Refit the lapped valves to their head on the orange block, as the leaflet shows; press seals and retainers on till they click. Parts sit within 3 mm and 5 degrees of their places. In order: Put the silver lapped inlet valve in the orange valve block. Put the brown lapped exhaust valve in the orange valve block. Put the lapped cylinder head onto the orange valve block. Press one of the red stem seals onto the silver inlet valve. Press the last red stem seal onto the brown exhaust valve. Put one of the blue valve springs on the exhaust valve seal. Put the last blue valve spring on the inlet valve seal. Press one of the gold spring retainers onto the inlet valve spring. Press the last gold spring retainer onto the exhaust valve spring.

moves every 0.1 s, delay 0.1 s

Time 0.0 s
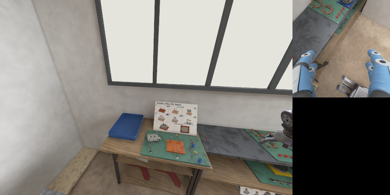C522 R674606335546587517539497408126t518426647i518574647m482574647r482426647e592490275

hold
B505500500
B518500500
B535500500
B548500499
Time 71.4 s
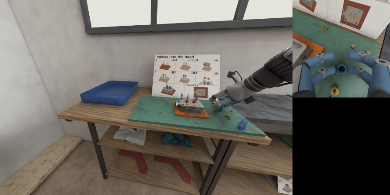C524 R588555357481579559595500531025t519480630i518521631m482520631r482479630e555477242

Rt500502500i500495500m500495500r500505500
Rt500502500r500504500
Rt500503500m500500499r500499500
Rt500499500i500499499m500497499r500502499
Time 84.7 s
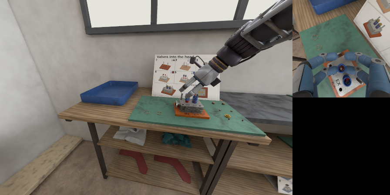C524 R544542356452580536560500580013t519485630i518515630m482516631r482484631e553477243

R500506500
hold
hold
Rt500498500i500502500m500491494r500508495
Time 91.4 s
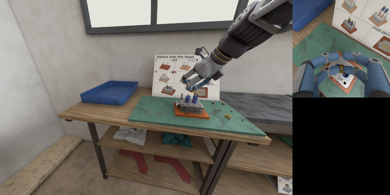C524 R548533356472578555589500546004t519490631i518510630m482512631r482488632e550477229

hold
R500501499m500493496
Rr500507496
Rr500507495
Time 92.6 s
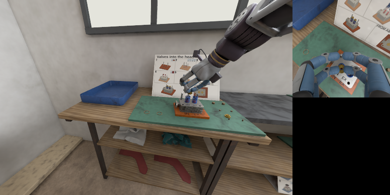C524 R546535356471579555589500546004t519490631i518510630m482512631r482488631e550477229

R499504502m500490495r500510495
R499505501
R500505500m500490494
R500504500r500511494
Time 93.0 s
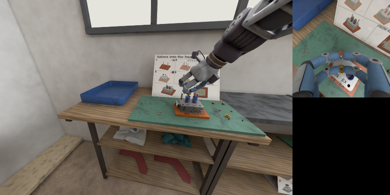C524 R546537357471579555589500546004t519490631i518510630m482512631r482488631e550477230

Rm500489494
hold
hold
R500504500m500489493
R500508500m500488493r500512493
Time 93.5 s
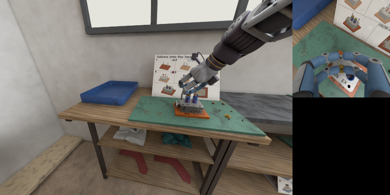C524 R546538357471579555589500546004t519490631i518510630m482512631r482488631e550477230

R500509500
R500509500
R500512501
R499513502m500487494r500513494
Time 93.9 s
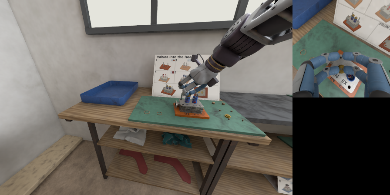C524 R546540357471579555589500546004t519490631i518510630m482512630r482488630e550477230

Rr500514494
R499512501
Rr500515495
hold
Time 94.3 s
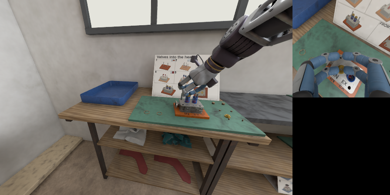C524 R546540358472579555589500546004t519490631i518510630m482512629r482487629e550477231

Rm500486495r500516495
R500508500t500495500i500505500m500491496r500511496
R500501500t500492500i500508500m500495497r500507497
R500498500m500497497r500506497
R500498500m500498498r500504498
R501498500501500500500i500502500m500499498r500503498
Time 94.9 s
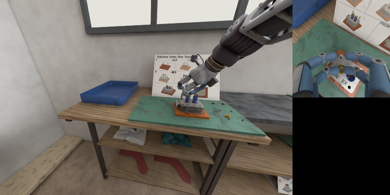C524 R546540357472579554589500546018t519483631i518516630m482512629r482488630e550477231

R501499500m500500498r500502498
Rm500501499r500500499
Rm500502500r500499499
R500500500m500504502r500498499
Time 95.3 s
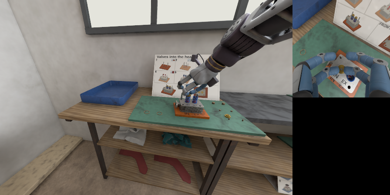C524 R546539357472579555589500546021t519482631i518518630m482513628r482487629e550477230

Rm500505502r500497500
Rm500504502r500496502
Rr500496502
hold
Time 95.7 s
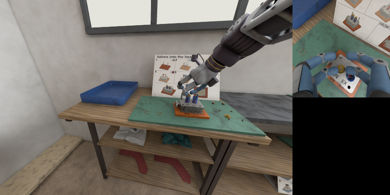C524 R546539357472579555589500546021t519482631i518518630m482517630r482484629e550477230

hold
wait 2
R505494498500502500500
R511488496500505500500
R522489492500509500500
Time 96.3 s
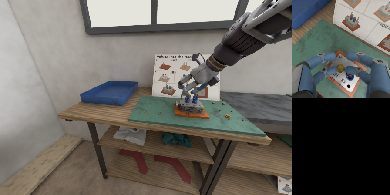C524 R547538357473579555590500544021t519482631i518518630m482518630r482482630e550477230

R531495490499512500500
R539501487500515500500
R543507485500517499500
R546512484499519499500
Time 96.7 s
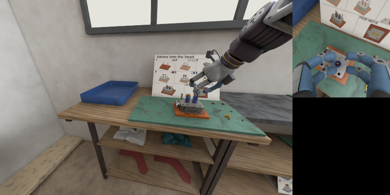C524 R561536353482579559596501528021t519482631i518518630m482518630r482482630e548477225

R546515485499519499500
R544518486499518500500
R541521486500517500500
R534522488500514499500
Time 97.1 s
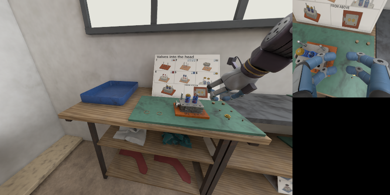C524 R581544346499579561600501500021t519482631i518518630m482518630r482482630e545478222

R526522491499511499500
R516519495499507499500
R508515497
R503508499
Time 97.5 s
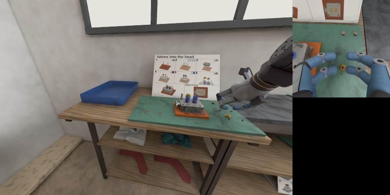C524 R589551344506579560599500490021t519482631i518518630m482518630r482482630e545477223

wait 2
R500500500
hold
R500503501t500504500i500497500m500497500r500503500
R500509502t500505500i500495500m500495500r500505500
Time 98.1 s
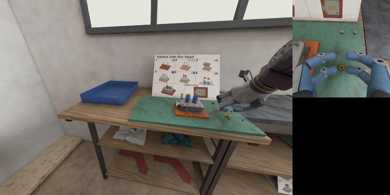C524 R589552344506580560599500490021t519482631i518518630m482518630r482482630e545477224

R501514503t500501500i500499500m500499500r500501500
R500515501t500503498i500494497m500494497r500506497
R500511500t500499500i500499500m500499500r500501500
Rt500500499i500498500m500498500r500502500
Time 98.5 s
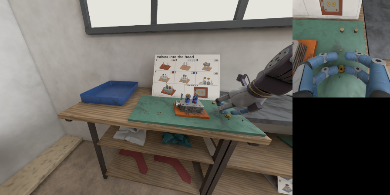C524 R589558344506580560599500490011t519486630i518513629m482513629r482487629e546477226

Rt500503499i500495498m500495498r500505498
Rt500500501i500500501m500500501r500500501
Rt500502499i500496498m500495498r500505498
Rt500499501i500503502m500500501r500499501
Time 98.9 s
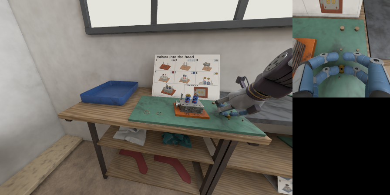C524 R590558344506580560599500490008t519487629i518511629m482513630r482487630e547477226

Ri500501501m500501501
Rt500502501i500500501
Rt500502499i500497499m500497498r500503498
Rt500505498i500492497m500492496r500508496
Rt500500501i500501500m500499500r500500501
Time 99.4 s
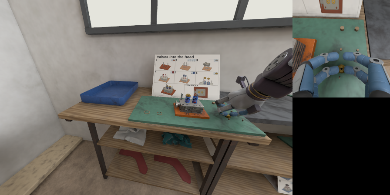C524 R590558344506580560599500490007t519488630i518511630m482513631r482487630e546477226

Rt500501500i500498499m500495498r500504498
Rt500503498i500496497m500491495r500509495
Rt500505496i500493496m500490494r500510494
Rt500503498i500496498m500491495r500509495
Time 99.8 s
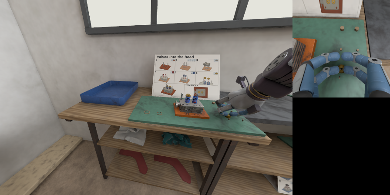C524 R590558344506580560599500490000t519491629i518507628m482512631r482487630e546477226

Rt500497503i500505504m500498500r500502500
Rm500497500r500503500
hold
R500499500
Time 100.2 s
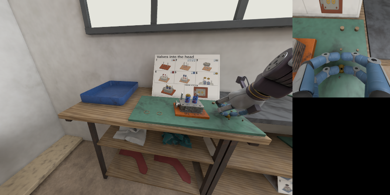C524 R589558344506580560599500490003t519490630i518509630m482513631r482488631e546477226

R498493501m500496499r500504500
R495486502500498500500
R487480504500494500500r500504499
R480478505500489500500m500495498r500505498
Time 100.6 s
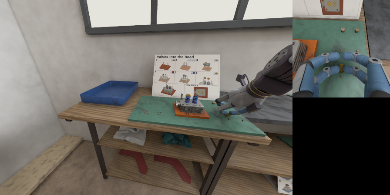C524 R588554345505580560600500491005t519489631i518510631m482512632r482488633e546477225

R472477507500485500500m500495497r500505497
R468476508500483501500
R465476510500482501500m500494497r500506496
R464477510500482500500
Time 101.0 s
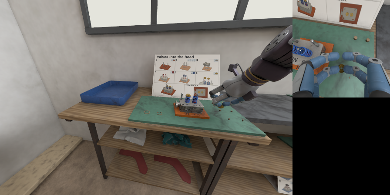C524 R576545347493580560599500512005t519489631i518510631m482512632r482488632e546477224

R465479510500482500500m500494497r500506496
R467481509500483501500m500494496r500506496
R472485508500485501500
R476490506501487501500m500493496r500506496
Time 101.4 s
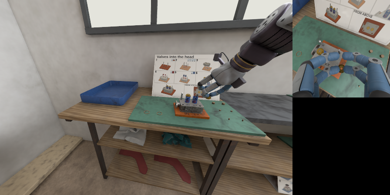C524 R564538351481580557595500533005t519489631i518510631m482512632r482488632e548477225

R483496504501491501500m500493496
R489500503500494501500m500493495r500507495
R495500502
R499500501500499500500m500492495r500508495
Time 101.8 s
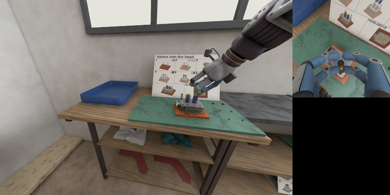C524 R556535352472579554589500545005t519489631i518510631m482512631r482488631e549477227

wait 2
Rm500491495r500509495
R499500501
R498501503
R497502505
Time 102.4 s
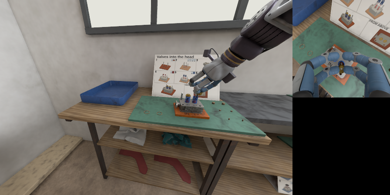C524 R555535353472579554589500546005t519489631i518510631m482512631r482488631e549477228

R498502506m500490495r500510495
R498502505
R498502504
R498503503r500511494
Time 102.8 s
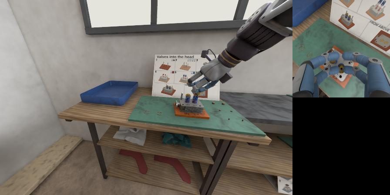C524 R554536355472579554589500546005t519489631i518510631m482512631r482488631e549477230

R499504502m500489494
R500505501
R500505500
R500504499r500512494
